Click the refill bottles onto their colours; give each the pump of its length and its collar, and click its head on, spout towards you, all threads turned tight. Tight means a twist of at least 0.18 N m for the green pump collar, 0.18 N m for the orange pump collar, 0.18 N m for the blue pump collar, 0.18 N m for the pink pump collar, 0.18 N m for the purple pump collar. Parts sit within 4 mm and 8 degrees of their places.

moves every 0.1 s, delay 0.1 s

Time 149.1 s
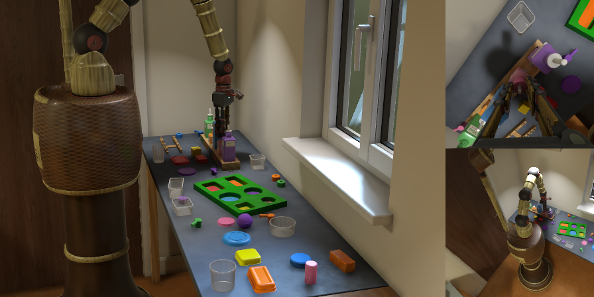C519 R500681847500600499440499420031e461517826

R499499499501559499500
R499499499501559499500
R499499499500559500500
R499499499500559500500
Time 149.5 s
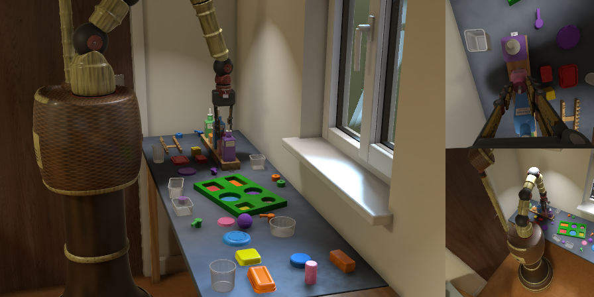C519 R500681847500600499400500494031e461517826

R499499499500559499500
R499499499500558499500
R499499499500558499500
R499499499500559499500
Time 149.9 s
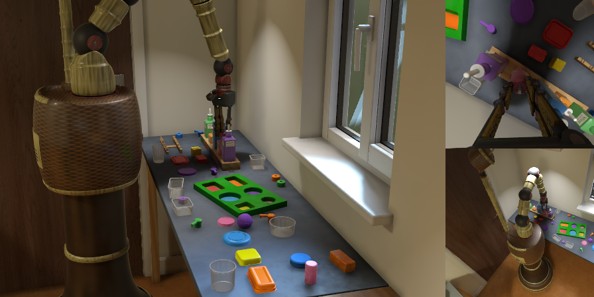C519 R500681846499600499431500572031e460517826

R499499500500559499500
R499499500500559499500
R500499500500559499500
R500499500500559500500
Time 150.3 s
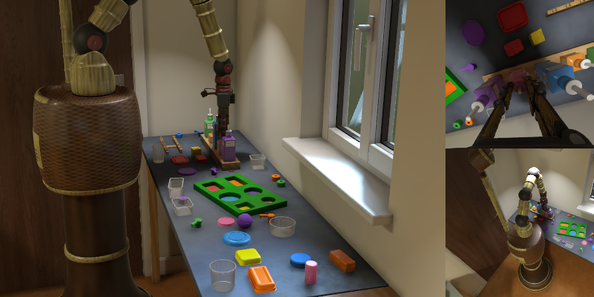C519 R500681846500600499511501599031e460517826

R500499500500559500500
R500499499500559499500
R500499499500558499500
R500499500500558500500
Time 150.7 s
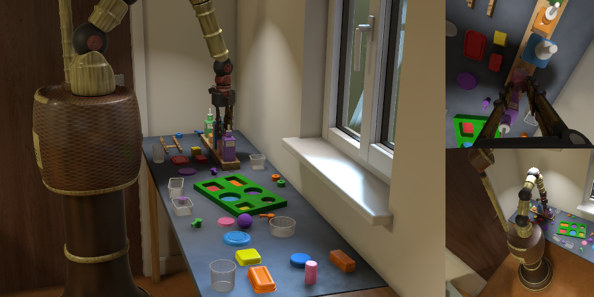C519 R500682846500600499583501556031e460517826

R500499499500559499500
R500499499500559499500
R500499499500559499500
R500499499500555499510
